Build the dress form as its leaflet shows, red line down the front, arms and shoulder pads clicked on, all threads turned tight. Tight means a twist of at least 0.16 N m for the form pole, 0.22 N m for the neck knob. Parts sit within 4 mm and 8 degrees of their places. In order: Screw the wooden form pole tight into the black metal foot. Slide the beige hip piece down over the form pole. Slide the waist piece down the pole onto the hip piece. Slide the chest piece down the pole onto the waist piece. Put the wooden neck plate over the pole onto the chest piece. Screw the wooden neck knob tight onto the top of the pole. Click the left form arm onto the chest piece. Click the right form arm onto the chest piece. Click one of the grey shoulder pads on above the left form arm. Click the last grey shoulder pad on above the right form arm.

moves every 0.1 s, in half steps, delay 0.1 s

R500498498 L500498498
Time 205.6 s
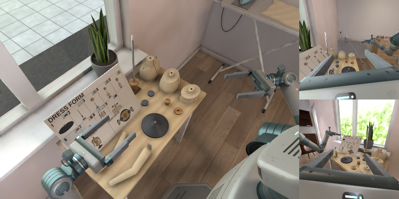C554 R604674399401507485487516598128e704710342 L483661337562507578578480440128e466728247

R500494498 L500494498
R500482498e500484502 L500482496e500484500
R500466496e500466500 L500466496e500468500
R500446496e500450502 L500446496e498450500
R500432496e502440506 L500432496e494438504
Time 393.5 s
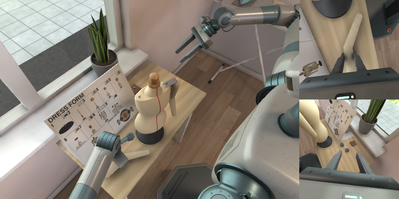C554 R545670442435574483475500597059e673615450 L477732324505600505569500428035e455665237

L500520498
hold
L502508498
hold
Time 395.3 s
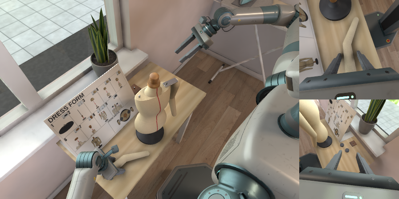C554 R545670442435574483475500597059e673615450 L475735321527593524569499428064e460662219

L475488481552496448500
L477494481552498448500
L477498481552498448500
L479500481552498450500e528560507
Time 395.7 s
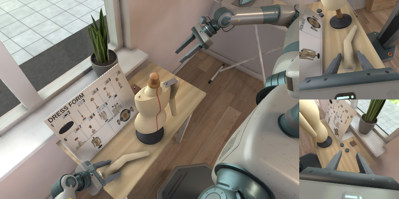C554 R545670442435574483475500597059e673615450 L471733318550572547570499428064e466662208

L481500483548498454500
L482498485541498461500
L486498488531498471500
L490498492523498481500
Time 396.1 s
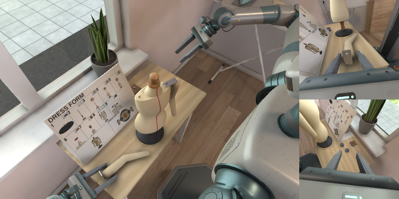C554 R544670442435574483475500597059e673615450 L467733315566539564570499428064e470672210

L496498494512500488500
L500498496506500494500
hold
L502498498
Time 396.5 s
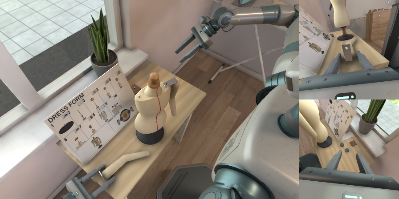C554 R544670441435574483475500597059e673615450 L466733314568527568570500429064e472677213

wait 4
L502498500
hold
hold
L502500500
hold
L504500500
L502500500500500500460
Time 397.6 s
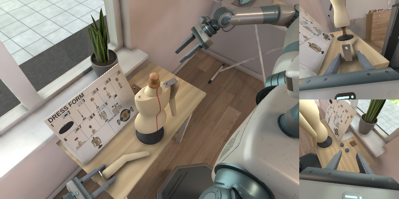C554 R544670442435574483475500597059e673615450 L466733314569526568570500429064e472677213

L502498500500500500460
L502498498500500500460
L502498498500500500490
L502498498500500500490
L500498498500500500490
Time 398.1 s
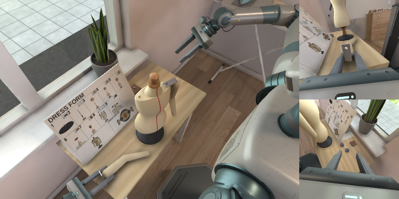C554 R544670442435574483475500597059e673615450 L466733314569526568570500429039e472677213

hold
hold
L502498500
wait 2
L502474498
L502446500498500502500
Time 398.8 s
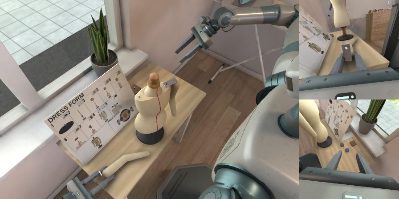C554 R544670442435574483475500597059e673615450 L466733314569526568570500429039e472677213

L502412502492500514500
L504392508481502529500
L507380516473502543500
L509374526466504551500
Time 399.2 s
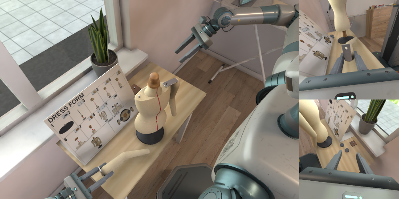C554 R544670441435574483475500597059e673615450 L466721315566536566570501429039e470669208

L513376536464504555500
L513378540462504559500
L511384540460502561500
L509386538460502563500
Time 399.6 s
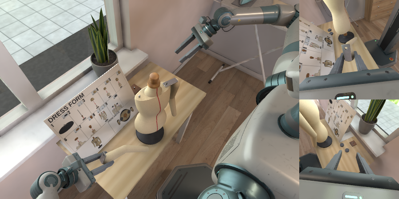C554 R544670442435574483475500597059e673615450 L468702321552567553567507426039e464652205

L509384542460500561500e434446602
L512380546462500557500e429444634
L516376551466500553500e431436660
L520374555468502549500e436426676
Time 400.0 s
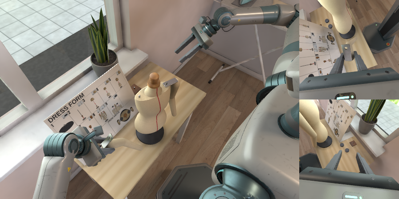C554 R544670442435574483475500597059e673615450 L470684327527590535563511423039e454643218

L526374557470502547500e446414684
L530376559470502545500e459398693
L534378561473502543500
L538384563473502543500e497368692
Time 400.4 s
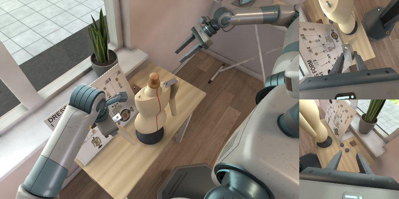C554 R544670442435574483475500597059e673615450 L474665337504598519559513420039e445631246

L546398566473502543500e518340679
L552416566473502543500e540318665
L552450556477502537500e551338638
L549482544481502529500e552372608
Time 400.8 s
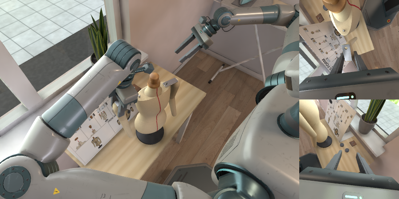C554 R544670442435574483475500597059e673615450 L479651346484599505555513418039e445608275

L541506529489500518500e542414571
L531518519e531440543
L522516509e519464523
L512510502e510482510
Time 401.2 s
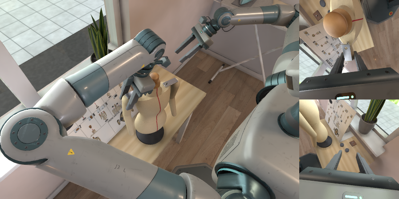C554 R545670442435574483475500597059e673615450 L487650353471596496553513416039e452590289

hold
hold
hold
hold
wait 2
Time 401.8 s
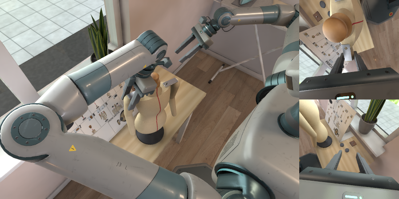C554 R545670442435574483475500597059e673615450 L488651354471596497553513417039e454587290

L500498496
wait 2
L500500494
L498504494498500500500e502492498
L498508492e504486496
L498510494e506480496
L500512494e504486496
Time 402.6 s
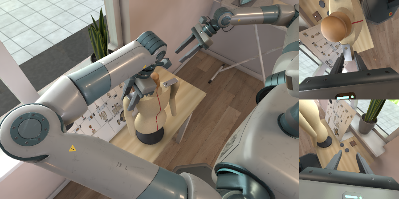C554 R545670442435574483475500597059e673615450 L487651353471596496553512416039e454586290

L500514494
L500514496
L498514496
L498514496
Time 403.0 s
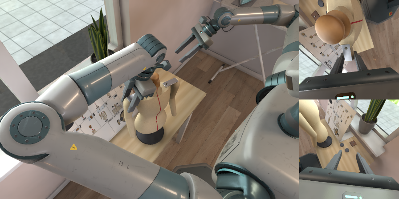C554 R545670442435574483475500597059e673615450 L487653353471596496553512416039e454585289

L500512496
L502512496
L502512496
L502512496
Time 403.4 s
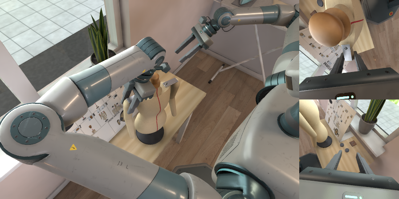C554 R545670442435574483475500597059e673615450 L487656353471596496554512417039e454586289

hold
hold
hold
L500500496
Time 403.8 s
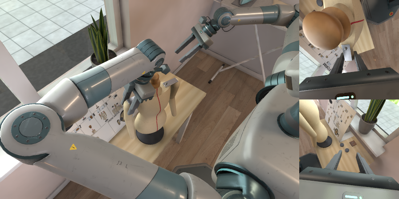C554 R545670442435574483475500597059e673615450 L487658353472596496554512417039e453587290

L500502496
hold
hold
L500498496500500500500
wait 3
L500498496500500500523
hold
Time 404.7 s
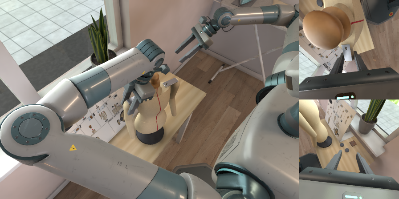C554 R545670442435574483475500597059e673615450 L487658353472596496554512417039e453587289

hold
hold
hold
hold
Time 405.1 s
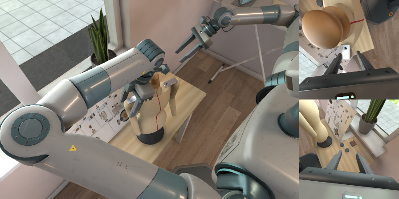C554 R545670442435574483475500597059e673615450 L487658353472596496554512417062e453587289

L506478498500502502500
L512458500
L522432503500502500500
L528424505500500496500e524442501
L534434511503500484500e520444491
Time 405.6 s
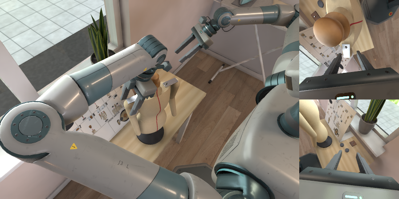C554 R545670442435574483475500597059e673615450 L488653353471596496553512416062e455584290

L539456519505502472500e510468486
L541478525505502464500
L539490527505504462484
L531496523503504466500
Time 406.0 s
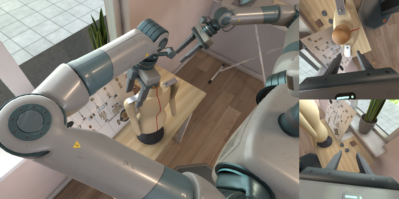C554 R545670442435574483475500597059e673615450 L493645355480598497554509416062e457578288

L523498517503502474500
L516498509
hold
hold
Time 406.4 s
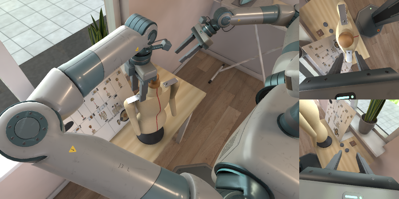C554 R544670442435574483475500597059e673615450 L498644360497600499553501415046e455582288

hold
hold
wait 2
L500502496502508498464
L502504496502514498500
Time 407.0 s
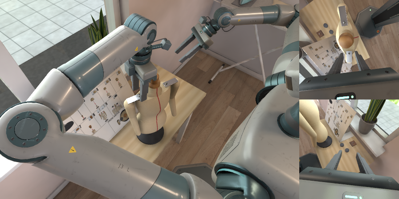C554 R545670442435574483475500597059e673615450 L499644360499600499553500415046e455582288

L502508496500522498500
L502510496500526498500
L502512496500524498500
L500510496500518498500
